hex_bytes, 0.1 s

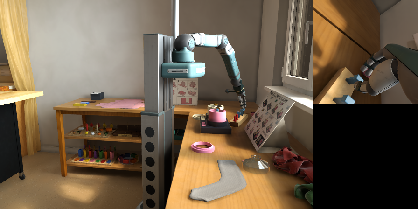R 670 381 1873, 19 97 -12, 53 0 85, 26, tips 15 26 125, 21 68 126, 4 67 125. Base. Camera 1224, 0 19 98, 100 1 0

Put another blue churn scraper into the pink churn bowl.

809808841800800800BA7800800800800800800800800800800800800
